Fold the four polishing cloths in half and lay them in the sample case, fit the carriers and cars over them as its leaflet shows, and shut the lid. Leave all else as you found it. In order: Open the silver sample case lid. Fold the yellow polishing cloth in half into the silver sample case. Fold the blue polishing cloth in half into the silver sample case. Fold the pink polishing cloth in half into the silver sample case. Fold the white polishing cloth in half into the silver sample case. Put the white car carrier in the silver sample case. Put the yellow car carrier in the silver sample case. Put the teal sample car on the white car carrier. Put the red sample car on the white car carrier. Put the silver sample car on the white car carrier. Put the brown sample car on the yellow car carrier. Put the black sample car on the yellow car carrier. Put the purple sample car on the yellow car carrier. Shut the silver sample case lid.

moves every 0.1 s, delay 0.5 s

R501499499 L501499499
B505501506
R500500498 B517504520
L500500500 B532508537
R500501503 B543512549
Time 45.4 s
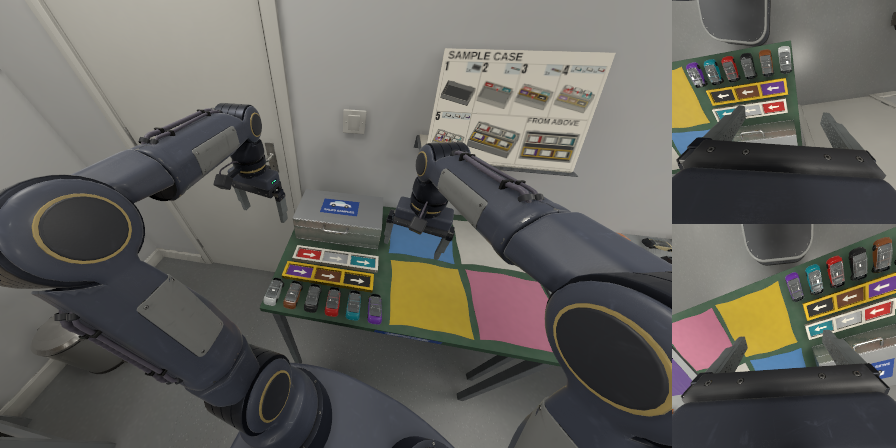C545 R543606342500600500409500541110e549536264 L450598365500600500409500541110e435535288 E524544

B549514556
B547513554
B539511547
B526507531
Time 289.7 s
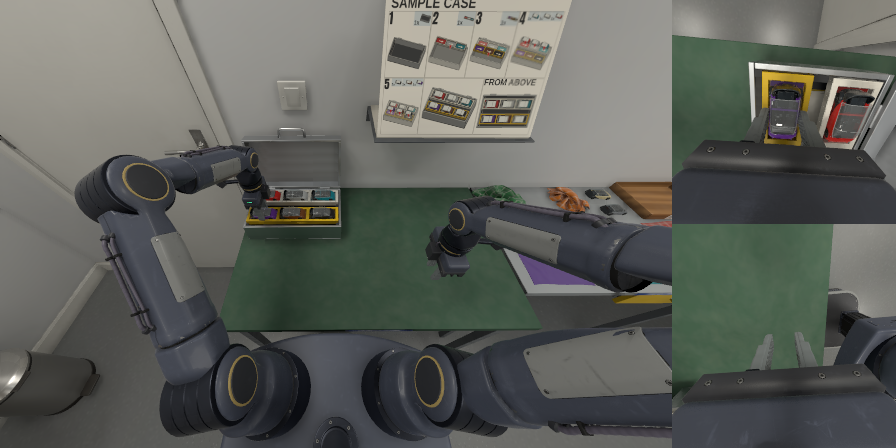C552 R562638322500600500500500400030e577533260 L432652385500600500500500600042e417559316 E500552

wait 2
L500494499
L500487499501500500500
L502479500502500500500
L504473500503500500493
L507468503509500500500
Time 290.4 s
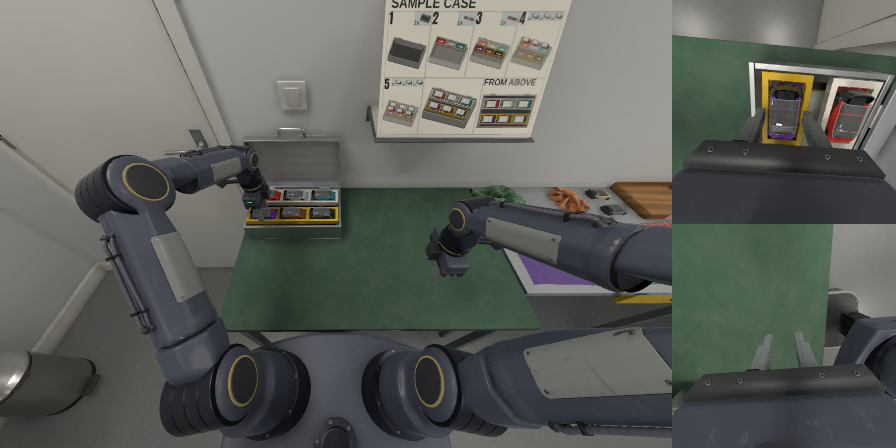C552 R562638322500600500500500400030e577533260 L432652385500600500500500600054e417559316 E500552

L510466505514500500488
L513467508517500500500
L515468510517499500496
L515467511517499500500
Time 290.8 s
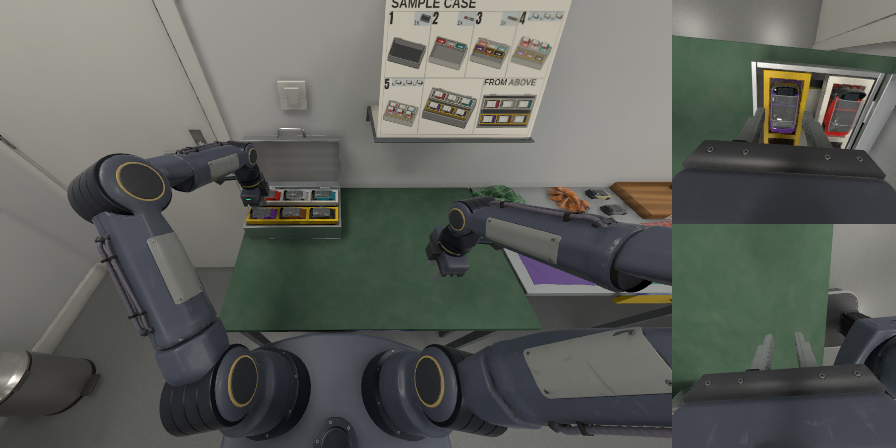C552 R562638322500600500500500400030e577533260 L432645385500600502500498600054e417555312 E500552

L516464513517500500496
L517463515517500500500
L518461519517500500497
L517462521517500500500
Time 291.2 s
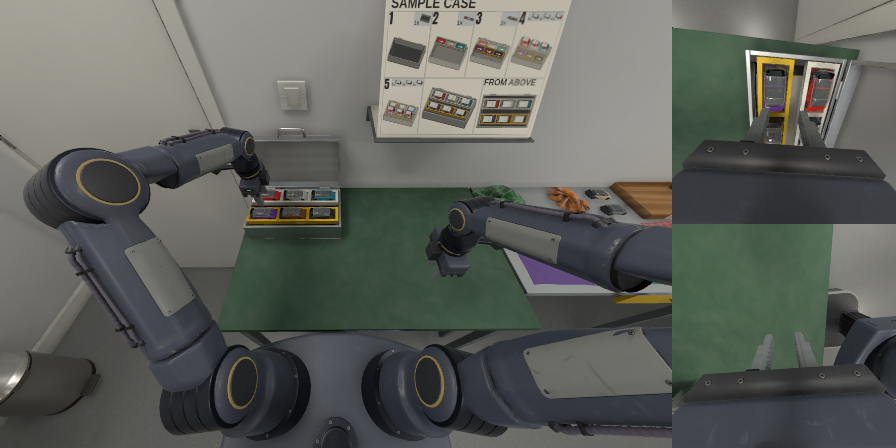C552 R562638322500600500500500400030e577533261 L437631388500597523500477597038e419546302 E500552

L517465523517500500497
L517470525517500500500
L515474529517500500500
L514479534516500500500
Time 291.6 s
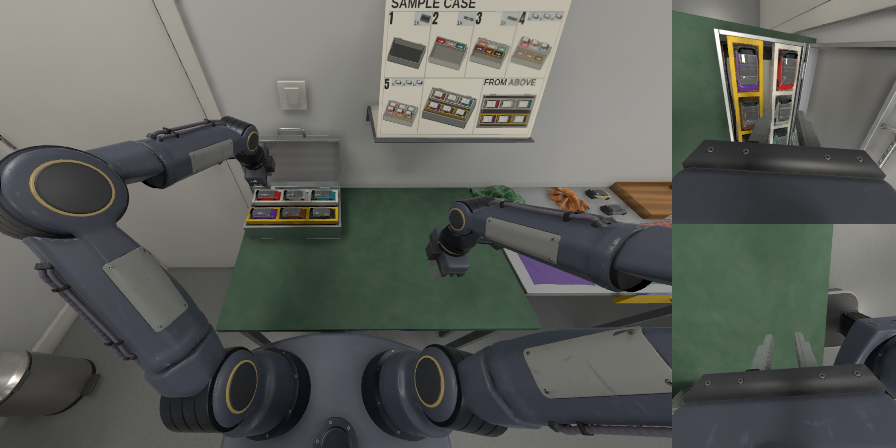C552 R562638322500600500500500400030e577533261 L444616395500588547499453588031e421541295 E500552

L512483538515500500500
L510488537512500500500
L507492530509500500500
L504495522507500500500
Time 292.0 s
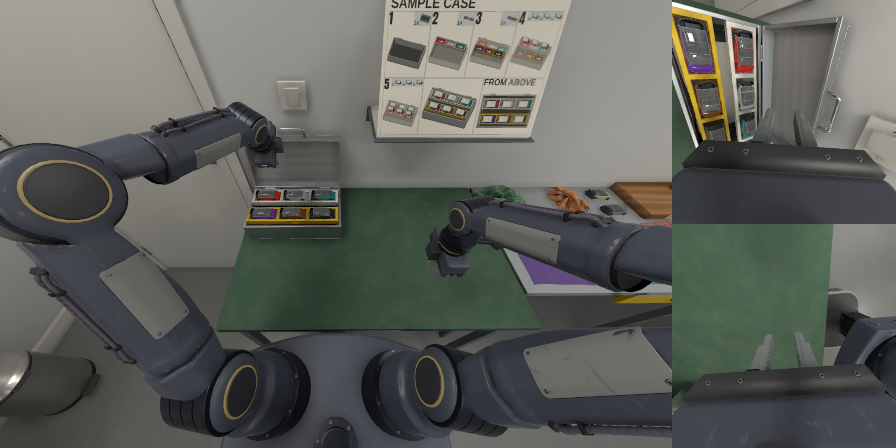C552 R562638322500600500500500400030e577533261 L452601406500574568499432574028e426540295 E500552

L502497512505500500500
L500498505
hold
hold
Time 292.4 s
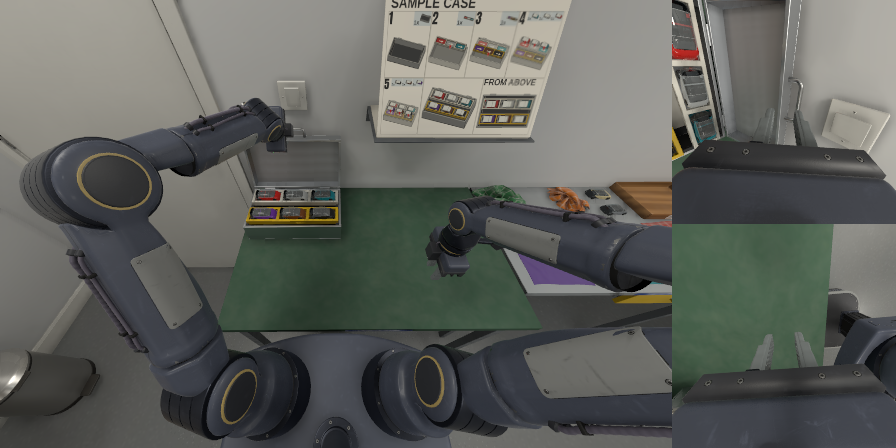C552 R562638322500600500500500400030e576533260 L456595422499559581499419559028e432543303 E500552

hold
hold
L500500501500500500497
L500502504500500500495
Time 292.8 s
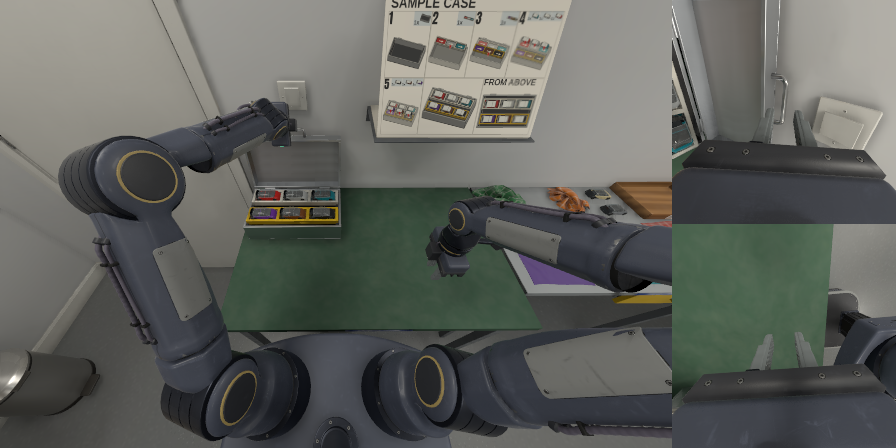C552 R562638322500600500500500400030e576533260 L457594427500555584499416555028e433544306 E500552

L500505507
L500506509
L500507510500500501496
L499507511
L499507511
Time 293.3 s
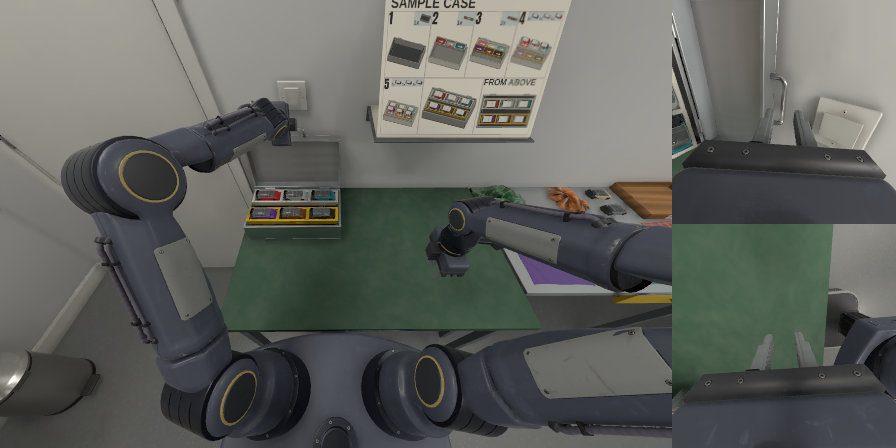C552 R562638322500600500500500400030e576533260 L457595428499555584499416555028e433545307 E500552

L499506509
L500504506
L500502504
hold
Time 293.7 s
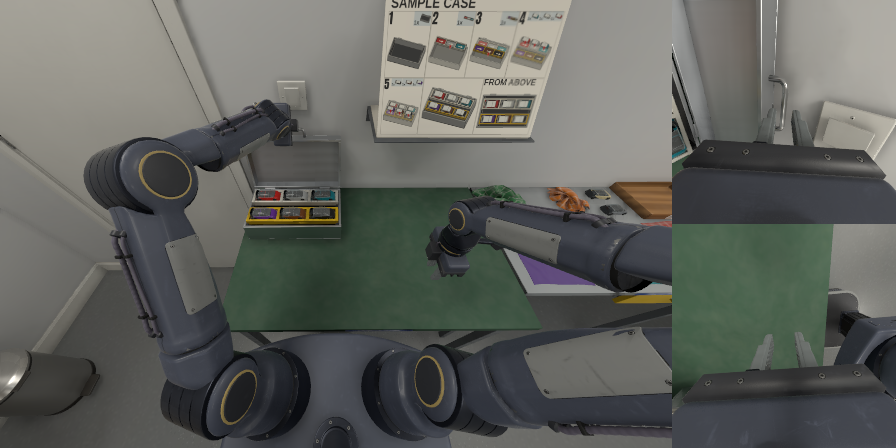C552 R562638322500600500500500400030e576533260 L457598433499555584500416555022e435548311 E500552

hold
hold
L500499499500500500491
hold
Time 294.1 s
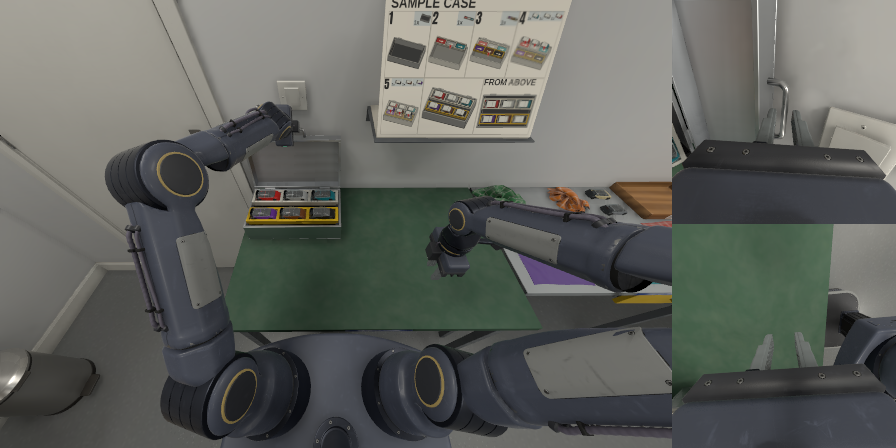C552 R562638322500600500500500400030e576533260 L457600437499555584500416555022e435551314 E500552

hold
hold
hold
hold
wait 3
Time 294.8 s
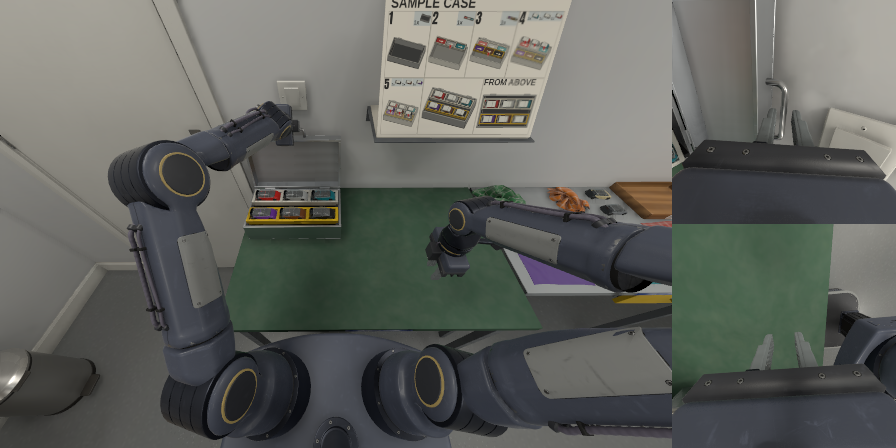C552 R562638322500600500500500400030e576533260 L457600437499555584500416555014e435551314 E500552

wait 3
L500500497
L500500494500500499500
L500499491
L499498489
L500498488
L500498488499500500500
L499498488
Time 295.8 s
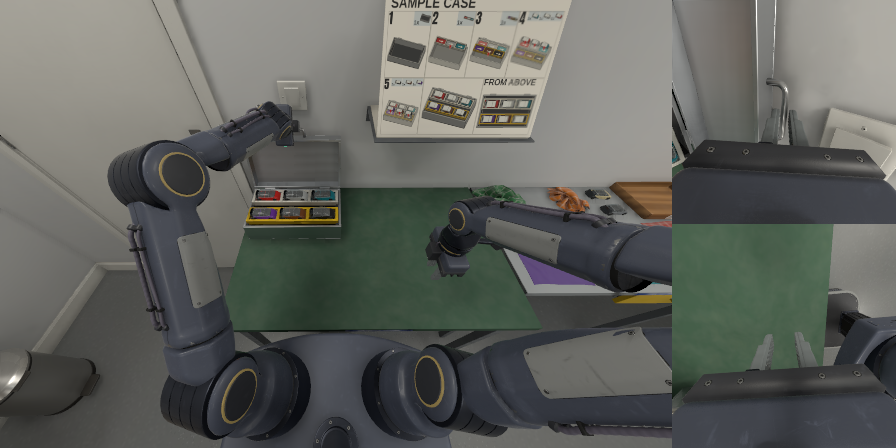C552 R562638322500600500500500400030e576533260 L458601436499555583500417555013e435550314 E500552

L500499488
L500499491
L500499494
hold
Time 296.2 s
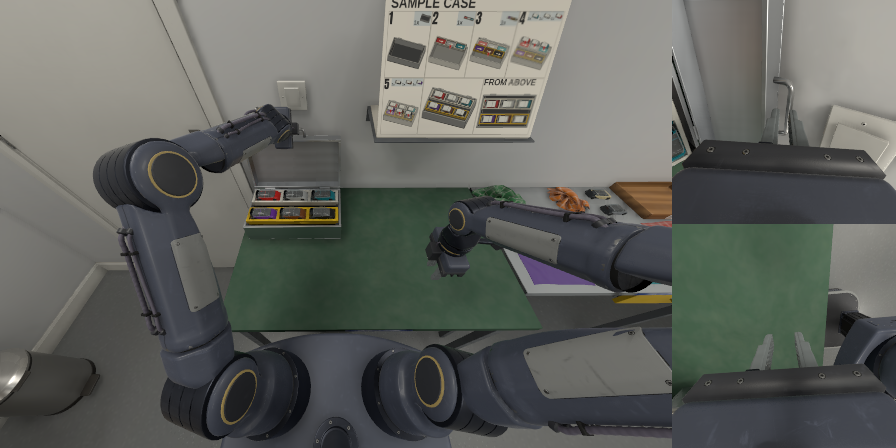C552 R562638322500600500500500400030e576533260 L458600432500555583499417555013e435547310 E500552

hold
hold
hold
hold
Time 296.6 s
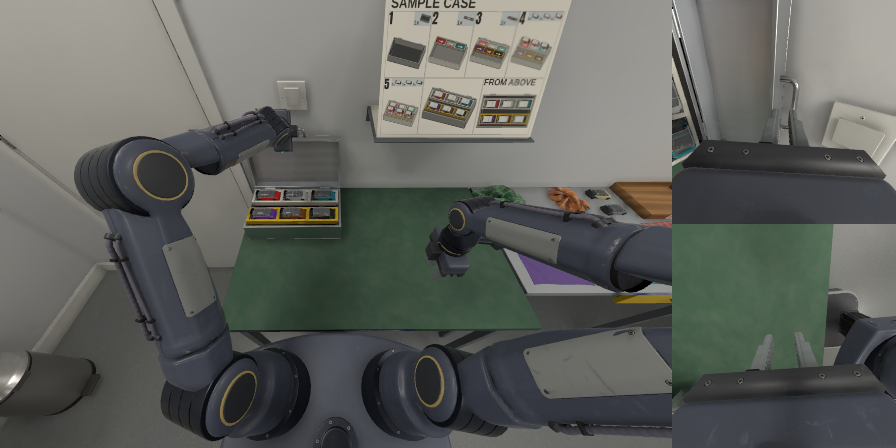C552 R562638322500600500500500400030e576533260 L458600428499556583499417556013e434545307 E500552

L500496501500500500503
L500493505500500500507
L500492508
L500495509
L500498510
L499501509
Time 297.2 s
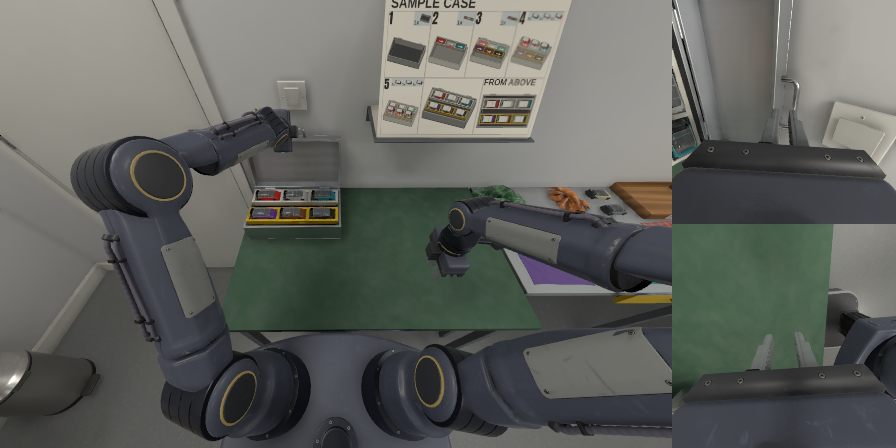C552 R562638322500600500500500400030e576533260 L458599428499556583499417556013e434545307 E500552

L499503507501500500500
L500503504
L500501502
L500500500
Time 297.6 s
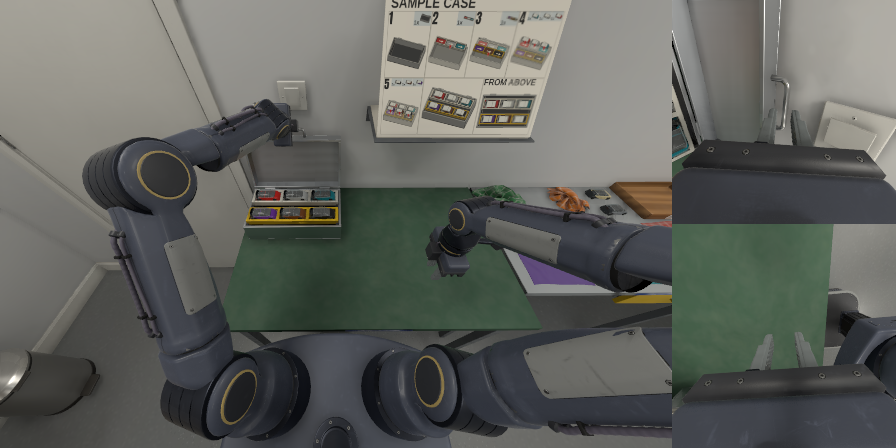C552 R562638322500600500500500400030e576533260 L458598432499556583499417556020e434548311 E500552

hold
hold
hold
hold
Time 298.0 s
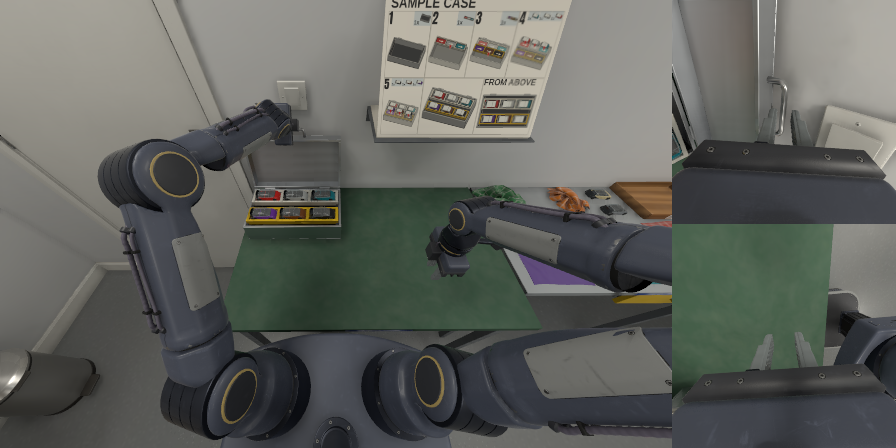C552 R562638322500600500500500400030e576533260 L457599435499555583499417555020e435550313 E500552

L499500500
L499501502
L500502503
L500503503
L499503503
L499502504
L500502503
